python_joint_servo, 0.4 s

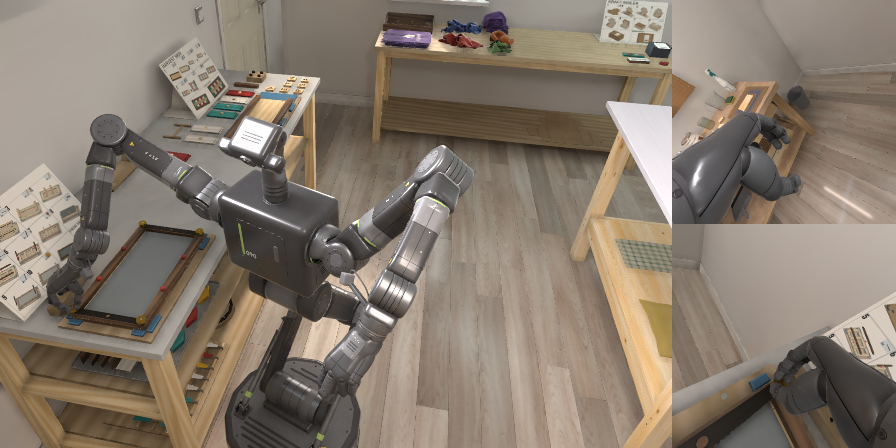R joints -14 120 -11 124 52 -48 102, 391 -450 65, 1 0 -100, 80 -60 1, 7, tips 20 36 123, 23 55 124, 6 60 125, -10 43 56, -22 42 51. L joints 22 147 -27 120 -20 37 146, 331 394 271, 0 0 -100, -95 30 0, 46, tips 15 -16 124, 24 -77 125, 6 -77 125, -10 -40 66, -22 -39 60. Torso joints 296. Base. Camera 832 674 1119, -68 -40 -62, -52 85 1
right.servo_j([-0.241, 2.095, -0.191, 2.170, 0.903, -0.831, 1.786])
right.gripper.move(0.007)
right.move_thumb(0.020, 0.036, 0.123)
right.move_index(0.023, 0.055, 0.124)
right.move_middle(0.006, 0.060, 0.125)
right.move_ring(-0.010, 0.043, 0.056)
right.move_little(-0.022, 0.042, 0.051)
left.servo_j([0.375, 2.558, -0.470, 2.092, -0.344, 0.643, 2.554])
left.gripper.move(0.046)
left.move_thumb(0.015, -0.016, 0.124)
left.move_index(0.024, -0.077, 0.125)
left.move_middle(0.006, -0.077, 0.125)
left.move_ring(-0.010, -0.040, 0.066)
left.move_little(-0.022, -0.039, 0.060)
torso.move(0.296)
base.move(0.000, 0.000, 0.000)

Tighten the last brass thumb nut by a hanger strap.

right.servo_j([-0.204, 2.092, -0.253, 2.166, 0.885, -0.749, 1.705])
right.gripper.move(0.036)
right.move_thumb(0.013, 0.020, 0.124)
right.move_index(0.024, 0.072, 0.125)
right.move_middle(0.006, 0.072, 0.125)
right.move_ring(-0.010, 0.041, 0.062)
right.move_little(-0.021, 0.040, 0.058)
left.move_index(0.024, -0.076, 0.125)
left.move_little(-0.021, -0.039, 0.059)
